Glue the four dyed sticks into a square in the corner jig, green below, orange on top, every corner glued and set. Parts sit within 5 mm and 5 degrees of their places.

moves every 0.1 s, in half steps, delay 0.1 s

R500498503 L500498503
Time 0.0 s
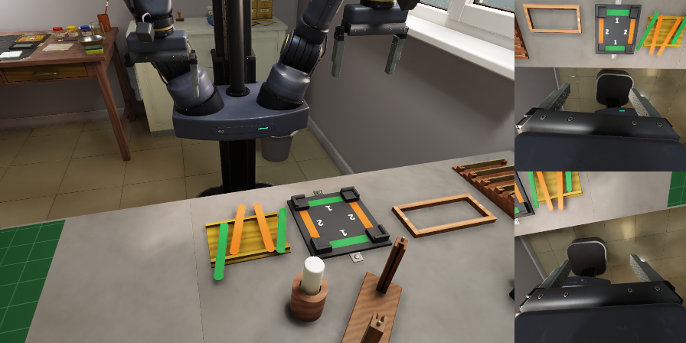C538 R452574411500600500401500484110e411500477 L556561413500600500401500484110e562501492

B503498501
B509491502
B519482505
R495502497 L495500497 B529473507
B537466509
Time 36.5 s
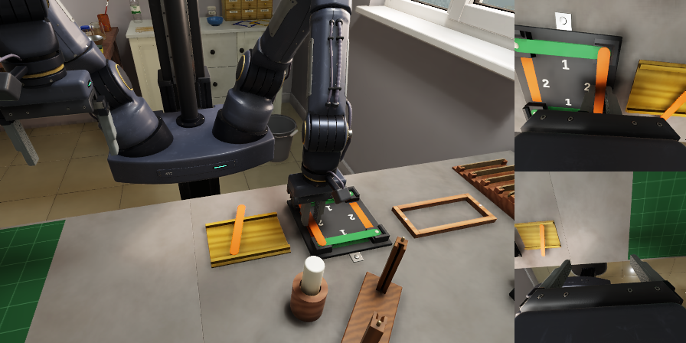C538 R427574354500600500403500476110e381500416 L531633374500600500403500476018e534511421

hold
hold
L498502501500500500500
hold
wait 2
L500484503
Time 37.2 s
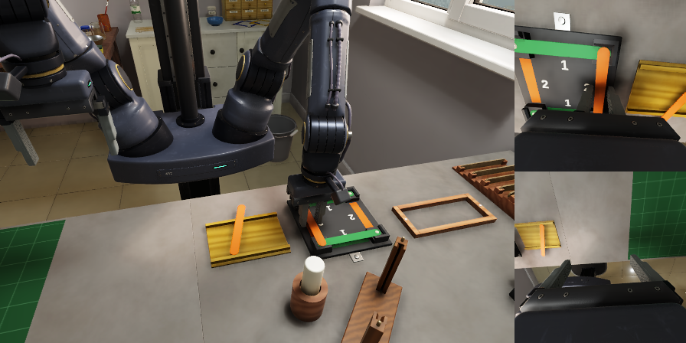C538 R427574354500600500403500476110e381500416 L531633374500600500403500477026e534511420

L496466501
L474450500500508500500
L449442498500518500500
L424462495500520500500
L406490492500520500500
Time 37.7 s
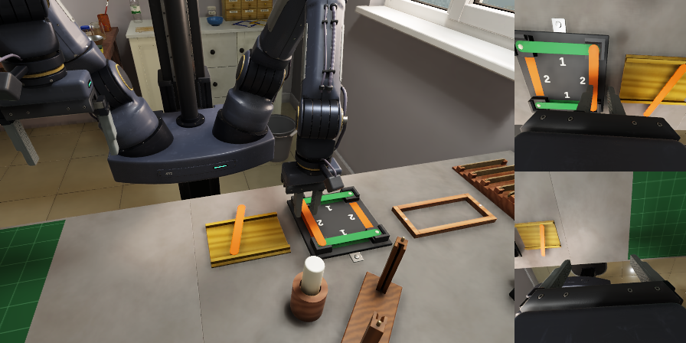C538 R427574354500600500403500476110e381500416 L526624374500600500401500483026e531507426

L397510493500522500500
L397516493500522500500
L403518494500520500500
L413516494500520500500
L437510495498512501500
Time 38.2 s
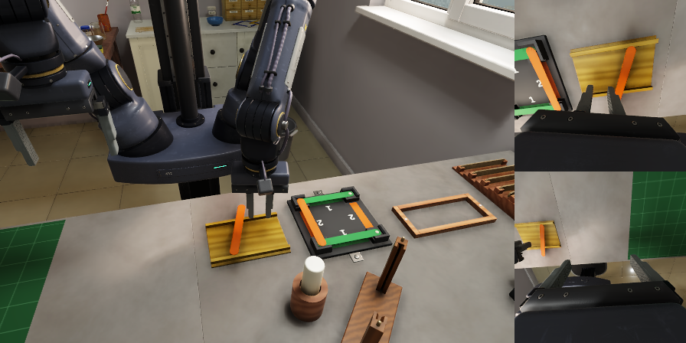C538 R427574354500600500403500476110e381500416 L500625371501600500400501502026e521508418

L459506497
L483502501
L494500502
L500500503500500500500
hold
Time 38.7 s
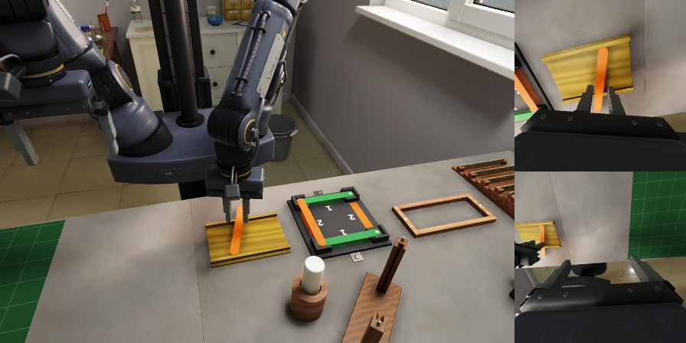C538 R427574354500600500403500476110e381500416 L490627370500600500400500508026e516509415

hold
hold
L501512502
L501526502
L501530502
L501524502
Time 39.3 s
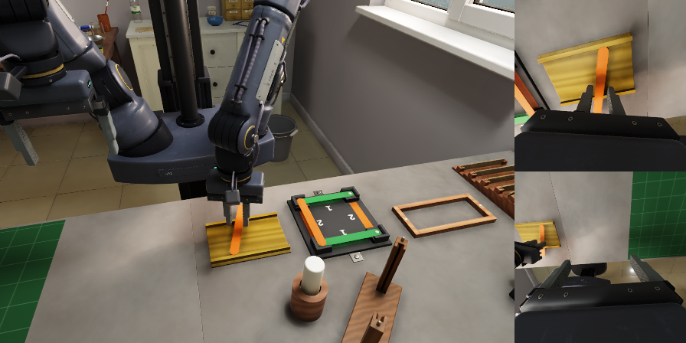C538 R427574354500600500403500476110e381500416 L490631370500600500400500507026e515511412

L501518502
L501512502
L501506502
hold
hold
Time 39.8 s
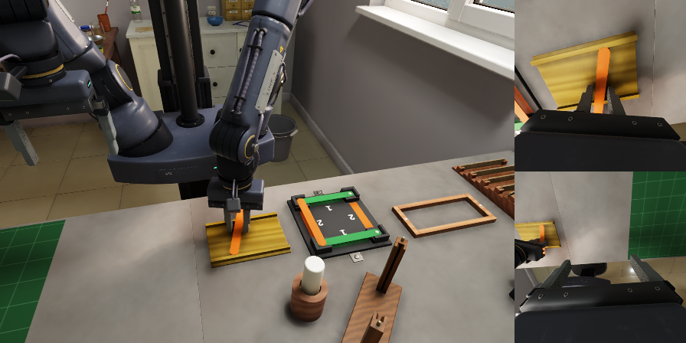C538 R427574354500600500403500476110e381500416 L490635370500600500400500508026e514512410

L498498501500500500489
hold
hold
hold
hold
hold
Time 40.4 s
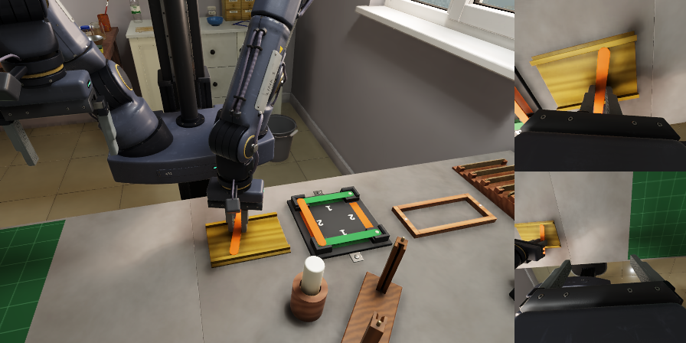C538 R427574354500600500403500476110e381500416 L490634370500600500400500508018e514512409

hold
L501500502500500500496
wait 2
L503482503
L508464504
L538454508500494500500
L573456513500488500500
L599472517500486500500
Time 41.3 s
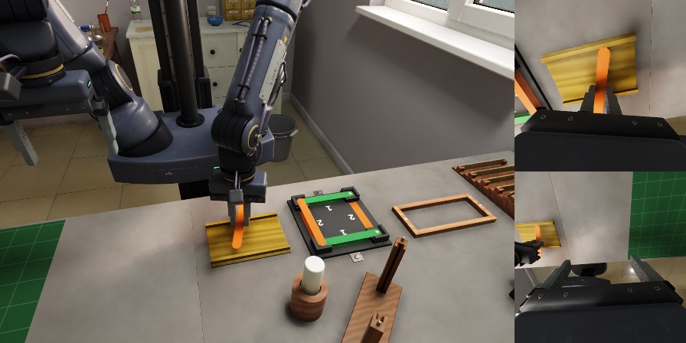C538 R427574354500600500403500476110e381500416 L495627371500600500400500505018e520508418

L612490517500486500500
L616502519500486500500
L613504519500486500500
L613504519500486500500
L613504519499486498500
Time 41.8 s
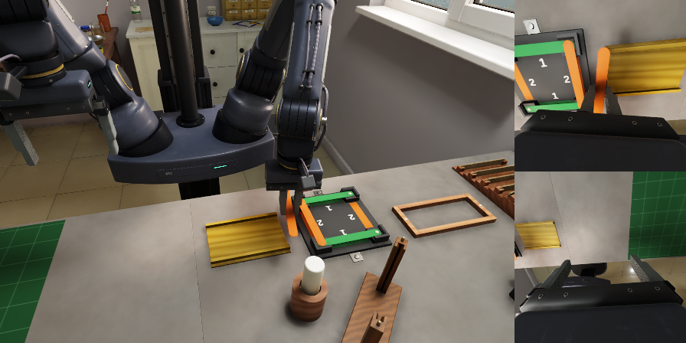C538 R427574354500600500403500476110e381500416 L522626375500600500400500493018e531507425

L613506519499486498500
L613506519500486500500
L605504518502486499500
L596502517500486497500
L571502512
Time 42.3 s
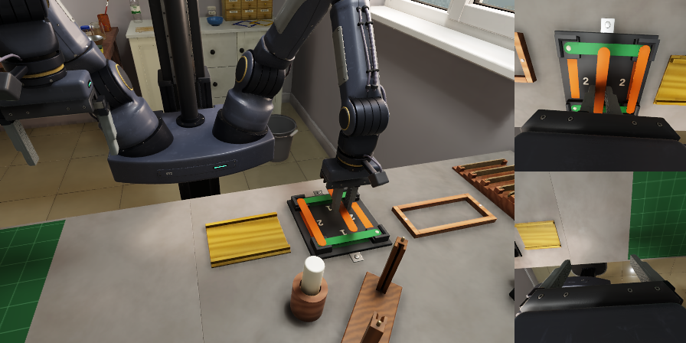C538 R427574354500600500403500476110e381500416 L554627381500600500402500479018e542510431

L548502508
L521500504
hold
L498498501
hold
L498500501
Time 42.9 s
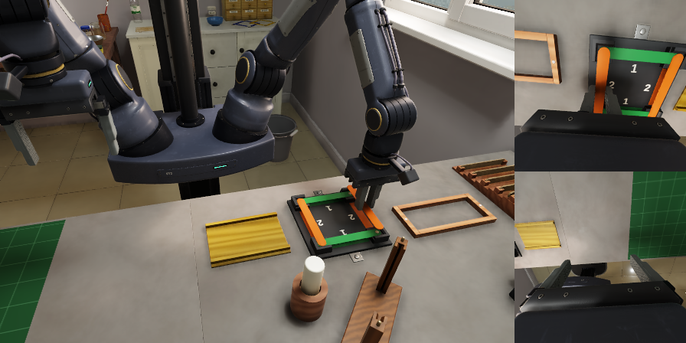C538 R427574354500600500403500476110e381500416 L563628382500600500403501477018e544511431

L498508501
L500518500
L500520500
L498516501
L500510503
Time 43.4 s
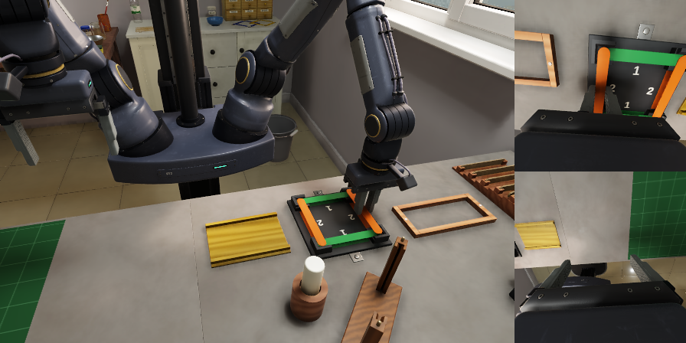C538 R427574354500600500403500476110e381500416 L563632382500600500403500477018e545513429

L500506503498498501510
L498502501498500501508
L498502501500500500500
hold
hold
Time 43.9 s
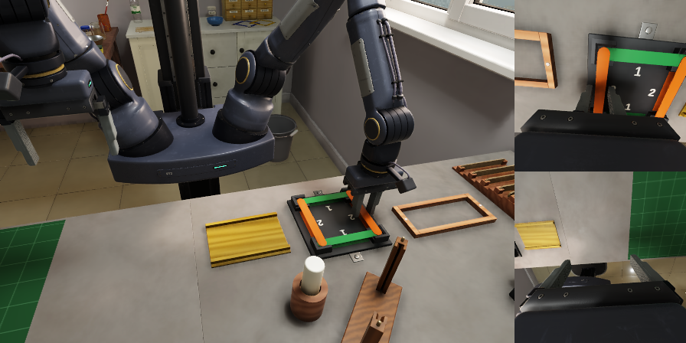C538 R427574354500600500403500476110e381500416 L563633382500600500403500476028e546514429

hold
hold
hold
L498484501
L498466504500500500540
L496440508500500500540
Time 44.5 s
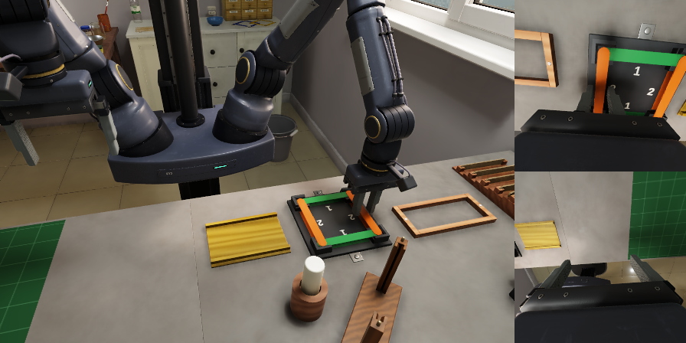C538 R427574354500600500403500476110e381500416 L563631382500600500403500476026e545513429

L495418517500500500540
L493406529500500500540
L490408542500500500540
L488420548500500500540
L488434551500500500537
